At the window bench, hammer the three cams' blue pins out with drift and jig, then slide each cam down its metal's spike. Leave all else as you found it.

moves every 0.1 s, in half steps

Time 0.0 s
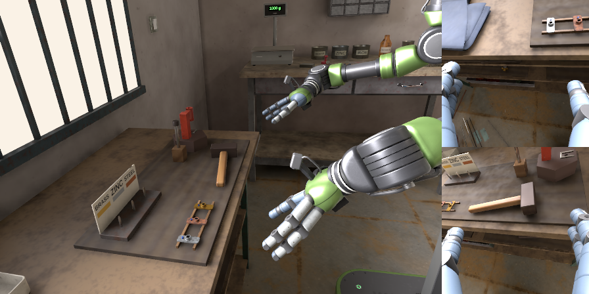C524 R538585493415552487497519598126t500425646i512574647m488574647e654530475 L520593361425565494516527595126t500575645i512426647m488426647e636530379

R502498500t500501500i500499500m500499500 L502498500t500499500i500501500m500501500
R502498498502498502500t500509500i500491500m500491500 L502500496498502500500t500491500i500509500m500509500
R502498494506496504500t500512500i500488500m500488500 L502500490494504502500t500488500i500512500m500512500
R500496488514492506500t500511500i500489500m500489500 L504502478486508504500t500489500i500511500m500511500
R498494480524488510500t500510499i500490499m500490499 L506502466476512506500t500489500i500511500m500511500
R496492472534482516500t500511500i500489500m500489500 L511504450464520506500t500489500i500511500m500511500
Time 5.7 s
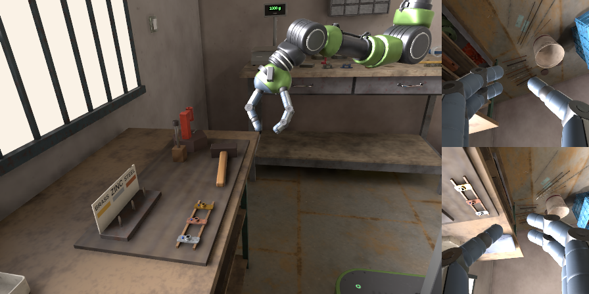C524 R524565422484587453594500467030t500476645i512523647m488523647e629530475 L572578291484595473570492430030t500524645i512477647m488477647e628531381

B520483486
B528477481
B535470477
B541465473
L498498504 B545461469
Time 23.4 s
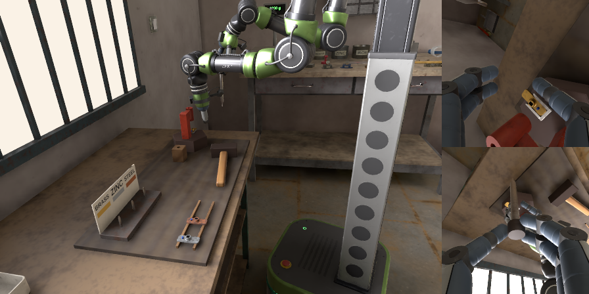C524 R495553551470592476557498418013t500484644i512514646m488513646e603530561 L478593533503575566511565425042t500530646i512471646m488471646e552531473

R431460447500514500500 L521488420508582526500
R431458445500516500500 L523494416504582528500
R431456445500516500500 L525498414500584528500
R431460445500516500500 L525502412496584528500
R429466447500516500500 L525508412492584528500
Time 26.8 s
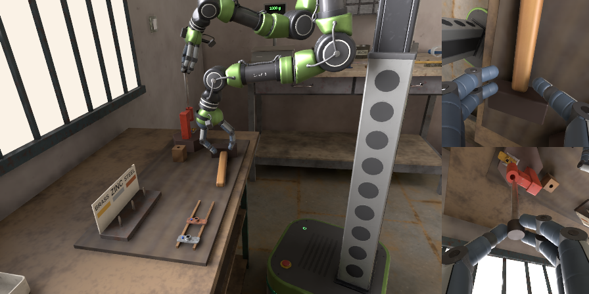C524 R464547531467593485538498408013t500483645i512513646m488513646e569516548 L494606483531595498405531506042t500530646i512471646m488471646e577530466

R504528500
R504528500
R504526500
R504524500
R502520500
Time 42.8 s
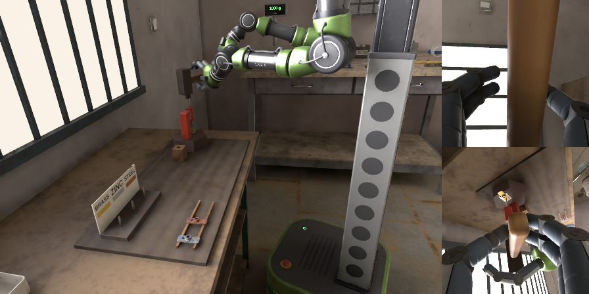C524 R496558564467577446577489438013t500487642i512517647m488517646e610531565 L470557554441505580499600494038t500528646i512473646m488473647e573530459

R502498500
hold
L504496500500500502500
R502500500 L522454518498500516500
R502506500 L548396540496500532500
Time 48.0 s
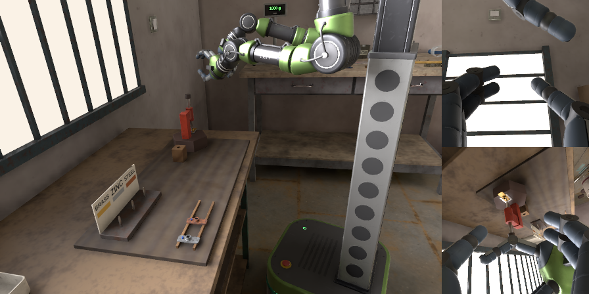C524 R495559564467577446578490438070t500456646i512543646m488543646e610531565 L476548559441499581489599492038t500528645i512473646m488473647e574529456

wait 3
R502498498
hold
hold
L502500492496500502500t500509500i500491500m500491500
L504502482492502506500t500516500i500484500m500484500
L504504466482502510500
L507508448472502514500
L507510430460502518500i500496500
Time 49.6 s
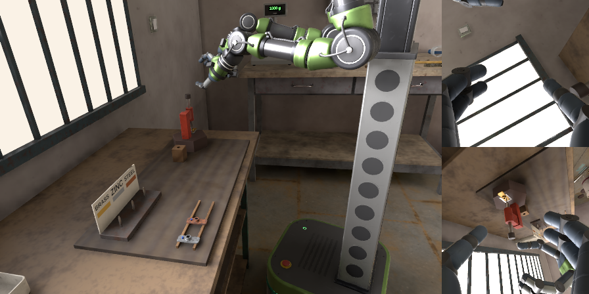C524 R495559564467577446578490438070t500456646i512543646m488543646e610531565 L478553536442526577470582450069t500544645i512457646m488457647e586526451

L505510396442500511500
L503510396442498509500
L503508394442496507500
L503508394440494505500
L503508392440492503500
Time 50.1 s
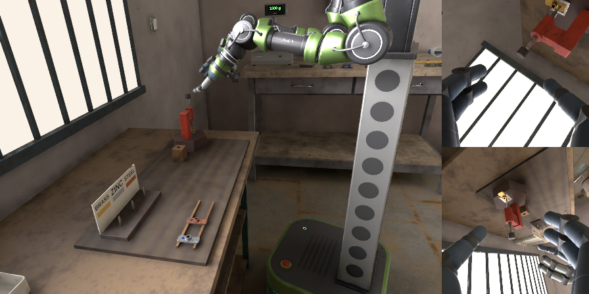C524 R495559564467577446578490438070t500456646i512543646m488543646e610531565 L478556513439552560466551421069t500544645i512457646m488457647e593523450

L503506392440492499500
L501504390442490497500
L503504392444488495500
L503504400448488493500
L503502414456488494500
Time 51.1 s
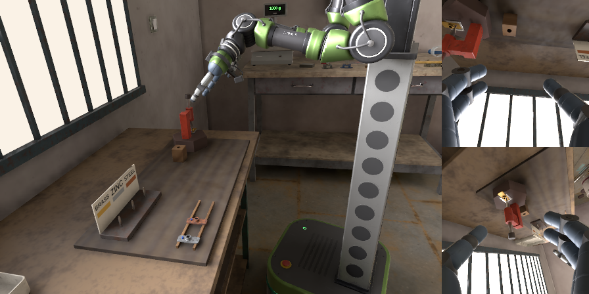C524 R495559564467577446578490438070t500456646i512543646m488543646e610531565 L479558480439578515477500403069t500544645i512457646m488457647e595523453

hold
hold
R508500502502500498500
R514500506506500494500
R530502512512502486500
R544502516516504478500
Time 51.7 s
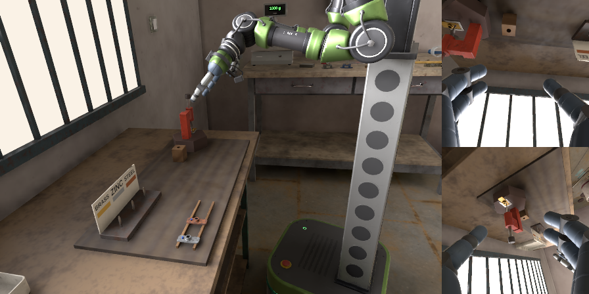C524 R498559565471581449577489437070t500456646i512543646m488543646e610531565 L479558480439578515477500403069t500544645i512457646m488457647e595523453

R560502523524508470500
R572502529528510466500
R580500533532514462500
R586500537534518462500
R586498537534522462500
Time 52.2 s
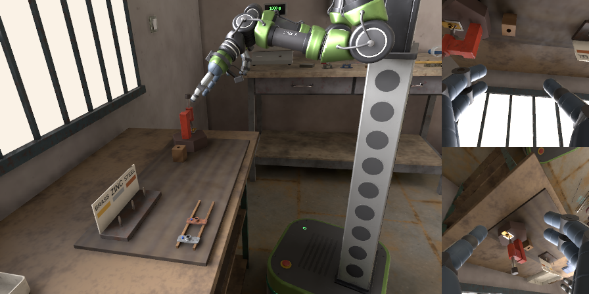C524 R514560572489595470567485427070t500456646i512543646m488543646e613531564 L479558480439578515477500403069t500544645i512457646m488457647e595523453

R586496537534524462500
R586494535532528464500
R586494535532530466500
R586492535532534470500
R584492533532534472500
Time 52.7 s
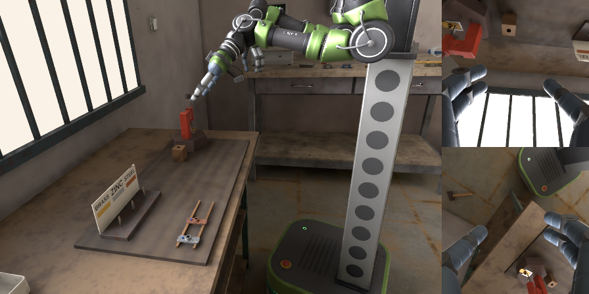C524 R532559580509599494546490412070t500456646i512543646m488543646e616531563 L479558480439578515477500403069t500544645i512457646m488457647e595523453

R576490529528532478500
R564492525524528482500
R546494516518520488500
R530496512512514492500
R518498506
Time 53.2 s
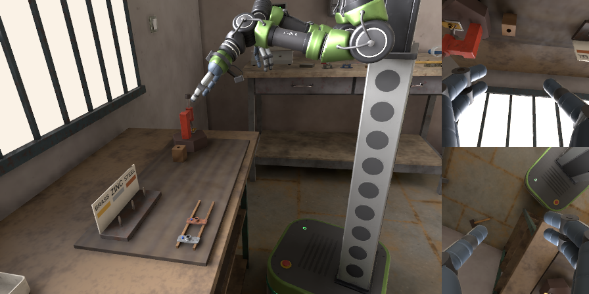C524 R543558585519598506530500405070t500456646i512543646m488543646e619531563 L479558480439578515477500403069t500544645i512457646m488457647e595523453

hold
hold
hold
hold
B502495500
B504486500
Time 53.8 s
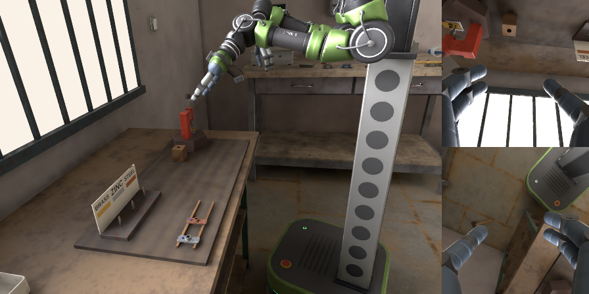C524 R544558586519598506529501404070t500456646i512543646m488543646e620531564 L479558480439578515477501403069t500544645i512457646m488457647e595523453

B508474501
B511464501
B514455501
B516448501
B518442501
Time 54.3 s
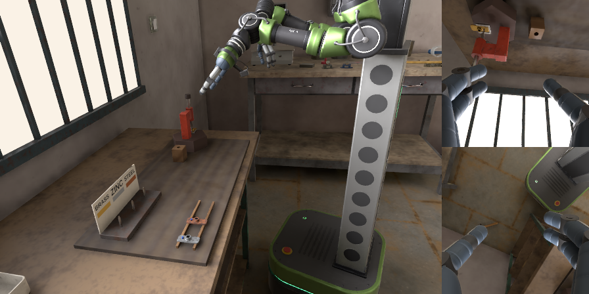C524 R550558609519598506530500405070t500456646i512543646m488543646e625531584 L485558503439578514477500403069t500544645i512457646m488457647e600523473

B519437501
B520435501
B520434501
B520435501
B519436501
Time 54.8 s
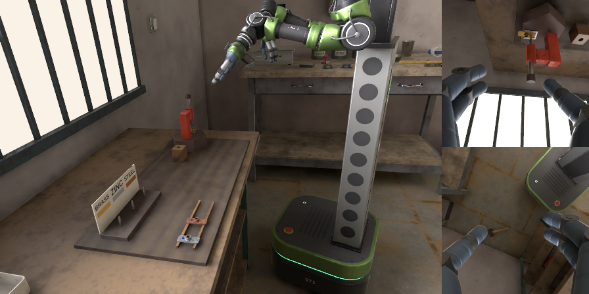C524 R558558643519598506530500405070t500456646i512543646m488543646e633531618 L494558537439578514478500402069t500544645i512457646m488457647e609523508

B518441501
B516446501
B514454501
B512462501
B509472501
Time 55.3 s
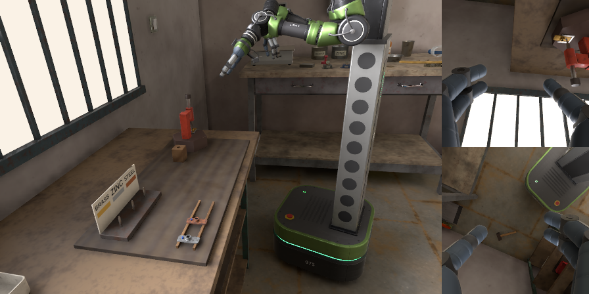C524 R564558669519598506531500405070t500456646i512543646m488543646e640531645 L501558563439578514478500402069t500544645i512457646m488457647e616523535

B505483500
B503493500
B506497500
B515494500
B526489500
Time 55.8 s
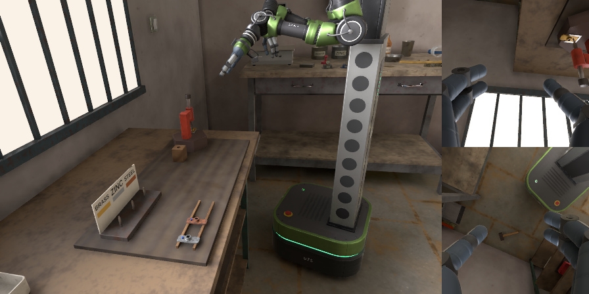C524 R563557673519598507531501405070t500456646i512543646m488543646e639531652 L499558567438577514478501402069t500544645i512457646m488457647e616523542

B537484500
R494506516498500498500 B546481499
B553478499
B557476499
B559475500
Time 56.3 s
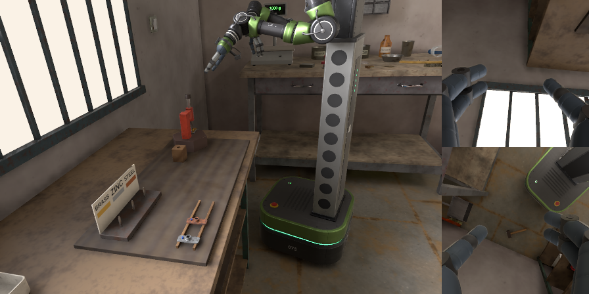C524 R545558698520598506530500405070t500456646i512543646m488543646e623531673 L482558592439578514478500402069t500544645i512457646m488457647e600523563

B559476500
B557477500
B553478499
B547480499
B539484499
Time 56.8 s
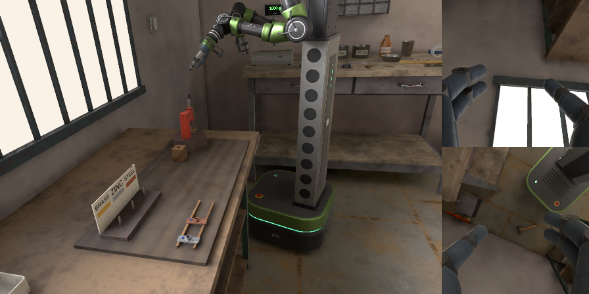C524 R527558722520598506530500405070t500456646i512543646m488543646e605531699 L463558617439578514478500402069t500544645i512457646m488457647e581523588

B529488500
B518492500
B508496500
hold
hold
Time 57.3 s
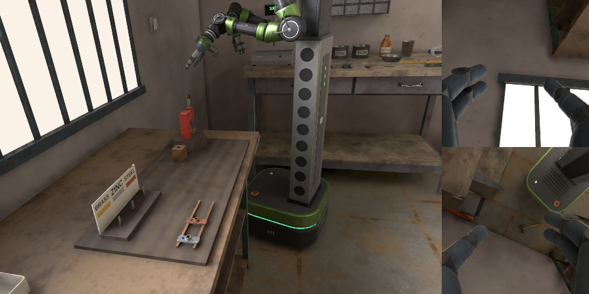C524 R524558728520598506530500405070t500456646i512543646m488543646e600531706 L460558622439578514478500402069t500544645i512457646m488457647e576523596

hold
hold
hold
hold
hold
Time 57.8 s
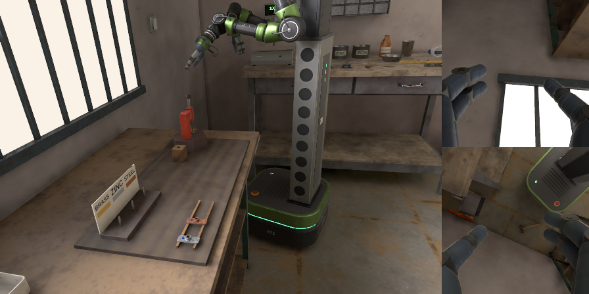C524 R523558728520598506530500405070t500456646i512543646m488543646e599531706 L459558622439578514478500403069t500544645i512457646m488457647e576523596

hold
hold
R502500498 L502500498
R502506500e500506500 L502506500e500506500
R502514500e500514500 L502514500e500514500
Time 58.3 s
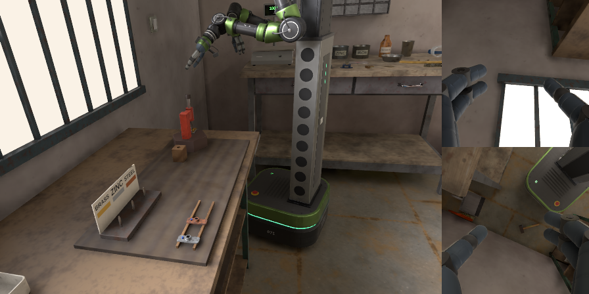C524 R524558728520598506530500405070t500456646i512543646m488543646e599531706 L460558622439578514478500403069t500544645i512457646m488457647e576523596

R502522500e500524500 L502522500e500524500
R502528500e500532500 L502528500e500532500
R502536500e498538500 L502536500e500540500
R502544500e500546500 L502544500e500546500
R502554500e500550500 L502552500e500550500
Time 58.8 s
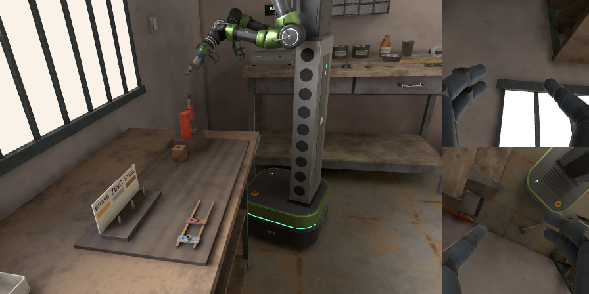C524 R524566728520598506530500405070t500456646i512543646m488543646e599538706 L460566622439578514478500403069t500544645i512457646m488457647e576530596

R500560500e502552500 L500560500e500552500
R502562500e504552500 L500562500e500552500
R502560500e502552500 L502560500e500552500
R502554500e502552500 L502554500e500552500
R502550498e500552500 L502550498e500552500
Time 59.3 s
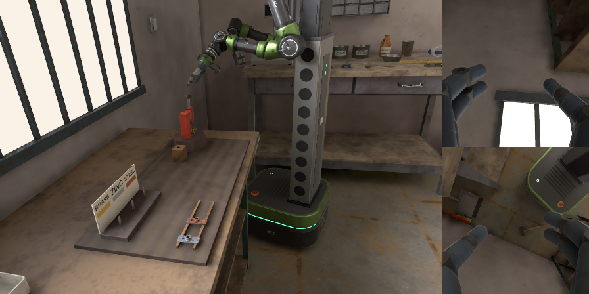C524 R524579728520598506530500405070t500456646i512543646m488543646e600549706 L459579622439578514478500403069t500544645i512457646m488457647e576541596

R502550498e500552500 L502550498e500552500
R502552500e500552500 L502552500e500552500
R502550500e500552500 L502550500e500552500
R500552500e500552500 L502552500e500552500
R500550500e498552500 L502550500e500552500
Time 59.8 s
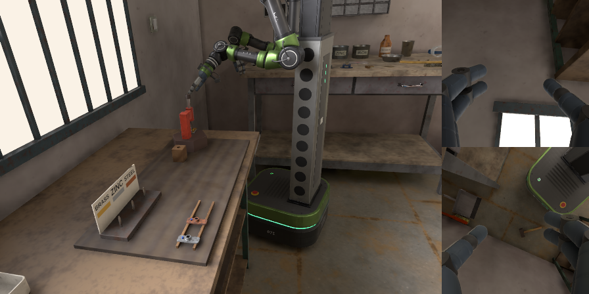C524 R524590728520598506530500405070t500456646i512543646m488543646e600560706 L460590622439578514478500403069t500544645i512457646m488457647e576552596

R500552500e500552500 L502552500e500552500
R502550500e500552500 L502550500e500552500
R502550500e500552500 L502550500e500552500
R502550500e500552500 L502550500e500552500
R502550500e500552500 L502550500e500552500
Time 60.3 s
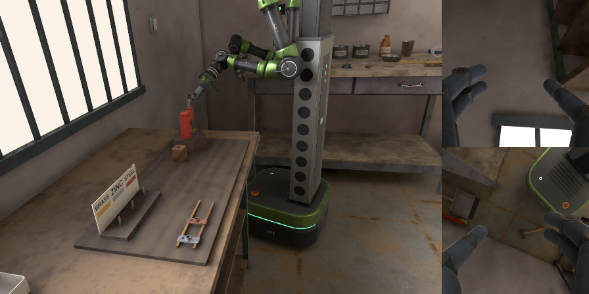C524 R524601728520598506530500405070t500456646i512543646m488543646e600571706 L460601622439578514478500403069t500544645i512457646m488457647e576563596

R502550500e500552500 L502550498e500552500
R502552498e500552500 L500552498e500552500
R502552498e500552500 L500552500e500552500
R502552498e500552500 L500552500e500552500
R502550500e500552500 L502550500e500552500
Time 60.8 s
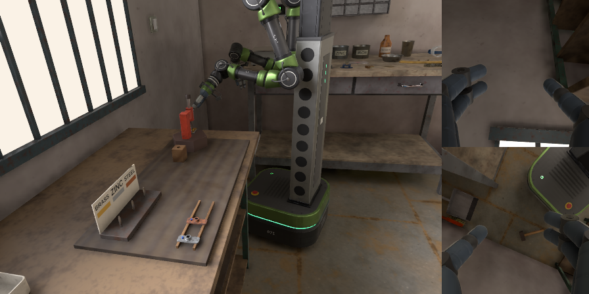C524 R524612728520598506530500405070t500456646i512543646m488543646e600582706 L459612622439578514478500403069t500544645i512457646m488457647e576574596

R502550500e500552500 L502548500e500552500
R500550500e498552500 L502548500e500552500
R500552500e500552500 L502552500e500552500
R500550500e500552500 L502552500e500552500
R502552500e500552500 L502552500e500552500
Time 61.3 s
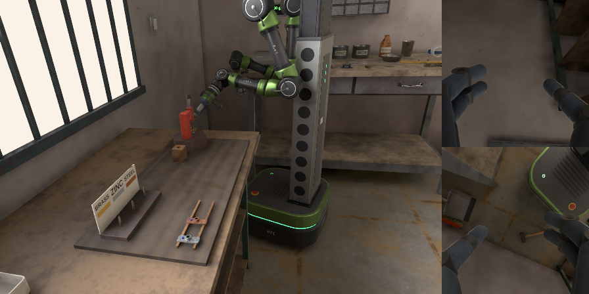C524 R523623728520598506530500405070t500456646i512543646m488543646e600593706 L460623622439578514478500403069t500544645i512457646m488457647e576585596

R502550500e500552500 L502550500e500552500
R502552500e500552500 L500550500e500552500
R502550500e500552500 L500550500e500552500
R502550500e500552500 L500550498e500552500
R502550500e500552500 L502550498e500552500
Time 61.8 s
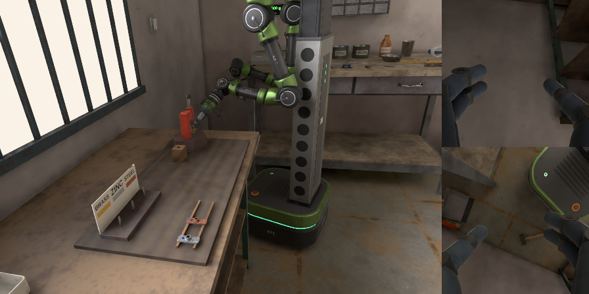C524 R524634728520598506530500405070t500456646i512543646m488543646e600604706 L459634622439578514478500403069t500544645i512457646m488457647e576596596

R500552500e500552500 L502550500e500552500
R500552500e500552500 L502550500e500552500
R500552500e500552500 L502552500e500552500
R502550498e500552500 L500552500e500552500
R502550498e500552500 L500552500e500552500
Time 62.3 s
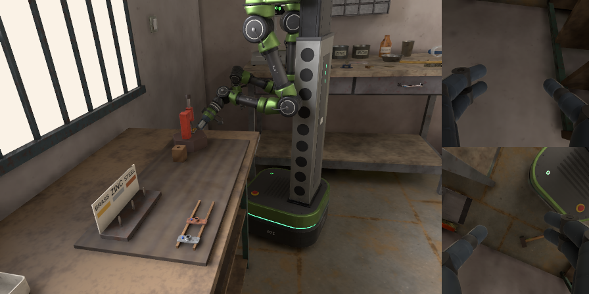C524 R524645728520598506530500405070t500456646i512543646m488543646e600615706 L460645622439578514478500403069t500544645i512457646m488457647e576607596

R502550500e500552500 L500550500e500552500
R502548500e498552500 L502546500e500552500
R500542500e496552500 L502540500e500552500
R500532500e496546500 L502532500e500546500
R500524500e496534500 L502524500e500534500
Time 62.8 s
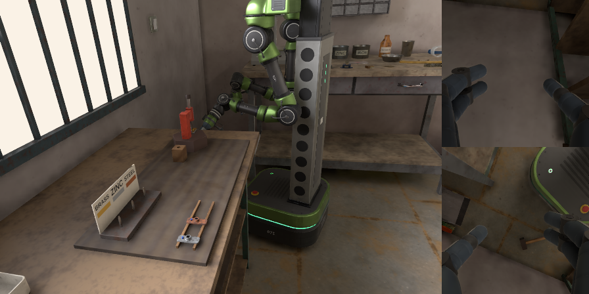C524 R524654728520598506530500405070t500456646i512543646m488543646e600626706 L460654622439578514478500403069t500544645i512457646m488457647e576618596

R502516500e498520500 L500514500e500520500
hold
hold
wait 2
R500502500 L502504500
R500508500e500508500 L502508500e500508500
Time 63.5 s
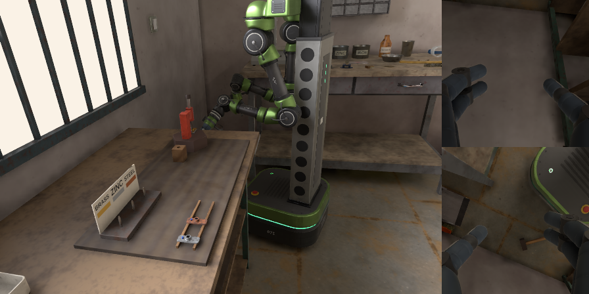C524 R524655728520598506530500405070t500456646i512543646m488543646e599629706 L460655622439578514478500403069t500544645i512457646m488457647e576620596

R500514500e500516500 L502516500e500516500
R502524500e500526500 L500524498e500526500
R502530500e500532500 L500530498e500532500
R502540498e500540500 L500538500e500540500
R502548498e500546500 L502546500e500546500
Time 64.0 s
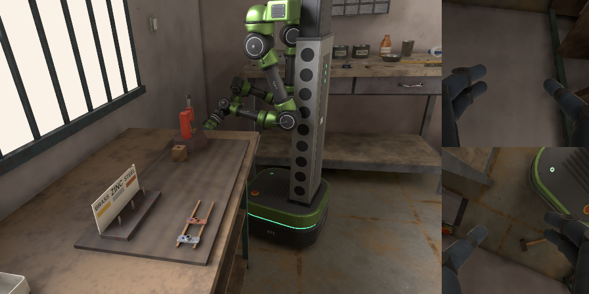C524 R524661728520598506530500405070t500456646i512543646m488543646e599634706 L460661622439578514478500403069t500544645i512457646m488457647e576626596

R502556500e502552500 L502556500e500550500
R500562500e504554500 L502562500e502552500
R500564500e502554500 L500564500e500554500
R500558500e502554500 L500558500e500554500
R502554500e502554500 L502556500e500554500
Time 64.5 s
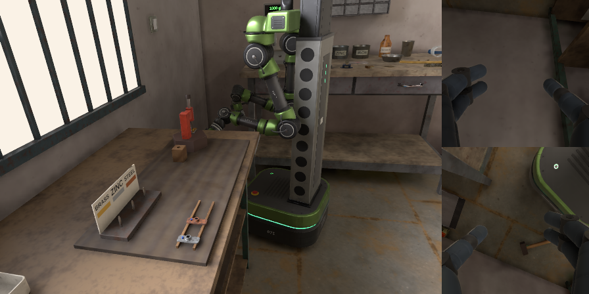C524 R524673728520598506530500405070t500456646i512543646m488543646e600645706 L460673622439578514478500403069t500544645i512457646m488457647e576637596

R502552500e500554500 L502552500e500554500
R502552500e500554500 L502552500e500554500
R500552500e500554500 L500552500e500554500
R500554500e500554500 L500554500e500554500
R500552500e500554500 L500552500e500554500
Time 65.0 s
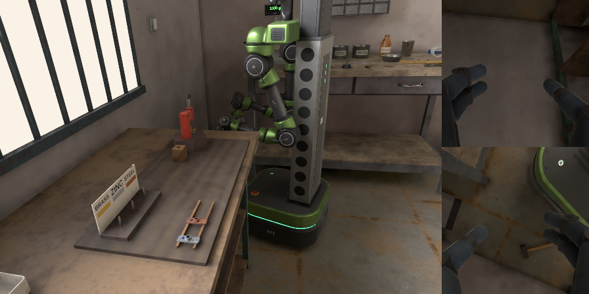C524 R524685728520598506530500405070t500456646i512543646m488543646e600656706 L460685622439578514478500403069t500544645i512457646m488457647e576648596

R502554500e500554500 L502554500e500554500
R502552500e500554500 L502552500e500554500
R502554500e500554500 L502554500e500554500
R500552500e500554500 L500552498e500554500
R500552500e500554500 L500552498e500554500
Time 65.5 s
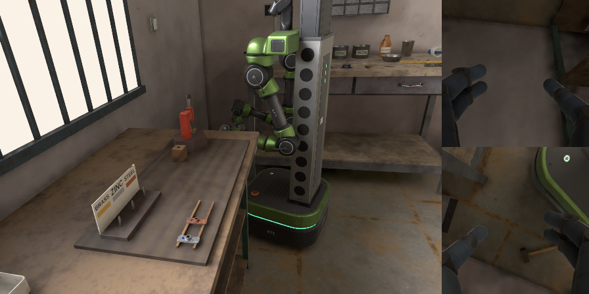C524 R524696728520598506530500405070t500456646i512543646m488543646e600668706 L460696622439578514478500403069t500544645i512457646m488457647e576660596

R500554500e500554500 L500554500e500554500
R500554498e500554500 L502552500e500554500
R500552498e500554500 L502552500e500554500
R502554500e500554500 L502554500e500554500
R502552500e500554500 L500552500e500554500
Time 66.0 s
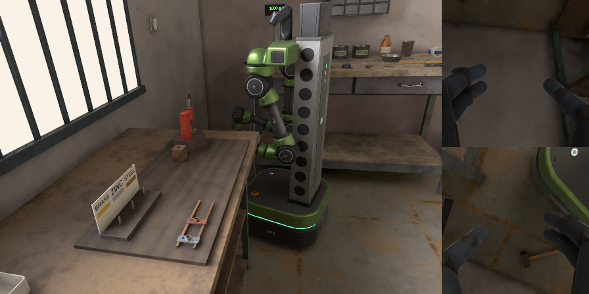C524 R524708728520598506530500405070t500456646i512543646m488543646e600679706 L460708622439578514478500403069t500544645i512457646m488457647e576671596

R502552500e500554500 L500552500e500554500
R500552500e500554500 L500552500e500554500
R500552500e500554500 L500552500e500554500
R500554500e500554500 L500554500e500554500
R500554500e500554500 L500554500e500554500
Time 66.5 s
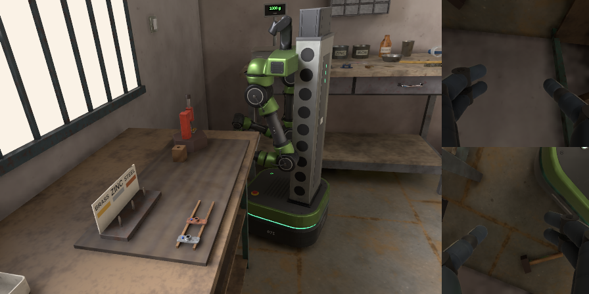C524 R524719728520598506530500405070t500456646i512543646m488543646e600691706 L460719622439578514478500403069t500544645i512457646m488457647e576682596

R500554500e500554500 L502554500e500554500
R500554500e500554500 L502554500e500554500
R502554500e500554500 L502552500e500554500
R502552500e500554500 L500552500e500554500
R502552500e500554500 L500552500e500554500
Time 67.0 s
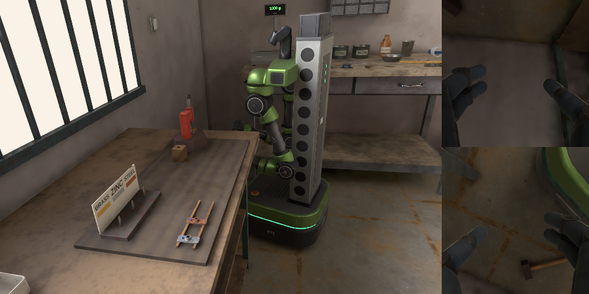C524 R524731728520598506530500405070t500456646i512543646m488543646e600702706 L460731622439578514478500403069t500544645i512457646m488457647e576694596

R500552500e500554500 L500552500e500554500
R500552500e500554500 L500552500e500554500
R500552500e500554500 L500552500e500554500
R500552500e500554500 L500552500e500554500
R500554500e500554500 L502554500e500554500
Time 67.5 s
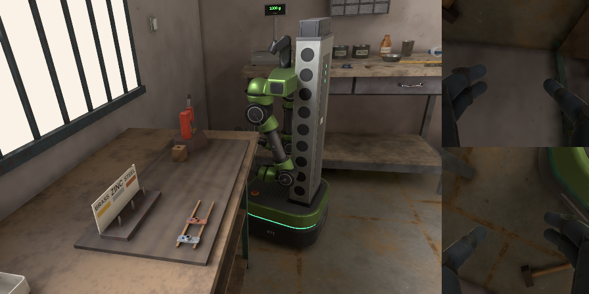C524 R524742728520598506530500405070t500456646i512543646m488543646e600713706 L460742622439578514478500403069t500544645i512457646m488457647e576705596

R500552500e500554500 L502550500e500554500
R500546500e498554500 L502546500e500554500
R500538500e496552500 L500538500e500552502
R502530500e496540500 L500530500e500540502
R502520498e498526500 L500520500e500526502
